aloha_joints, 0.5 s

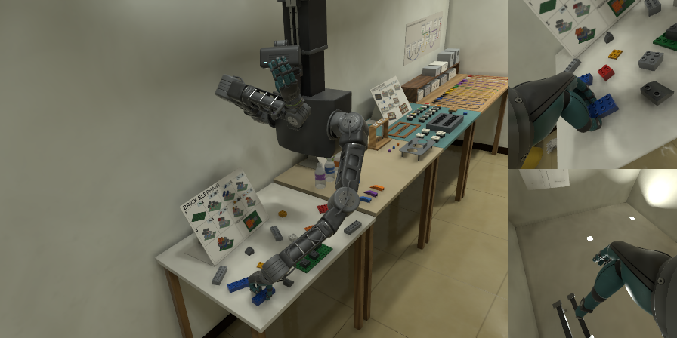R joints 127 -7 -97 93 -25 -96 -31, 396 159 1603, 11 -41 91, 63 73 25, 96, tips 15 -12 123, 21 106 124, 4 106 125, -13 107 122. L joints 48 22 -52 44 88 -71 -90, 592 184 776, 0 1 -100, 5 100 0, 30, tips 15 -23 124, 24 -67 125, 6 -68 125, -10 -40 66. Torso joints 401. Base. Camera 1350 999 1862, -62 -64 -44, -68 73 -11
[0.841, 0.382, -0.905, 0.771, 1.540, -1.246, -1.570, 0.31, 0.015, -0.023, 0.124, 0.024, -0.067, 0.125, 0.006, -0.068, 0.125, -0.010, -0.040, 0.066, 2.209, -0.124, -1.696, 1.631, -0.436, -1.677, -0.547, 1.00, 0.015, -0.012, 0.123, 0.021, 0.106, 0.124, 0.004, 0.106, 0.125, -0.013, 0.107, 0.122, 0.401, 0.000, 0.000, 0.000]

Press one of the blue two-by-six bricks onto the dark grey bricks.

[0.763, 0.539, -0.929, 1.083, 1.538, -1.143, -1.294, 0.13, 0.017, -0.041, 0.120, 0.022, -0.059, 0.123, 0.006, -0.060, 0.123, -0.010, -0.040, 0.063, 2.208, -0.124, -1.696, 1.633, -0.435, -1.679, -0.548, 1.00, 0.015, -0.012, 0.123, 0.021, 0.106, 0.124, 0.004, 0.106, 0.125, -0.013, 0.107, 0.122, 0.401, 0.000, 0.000, 0.000]
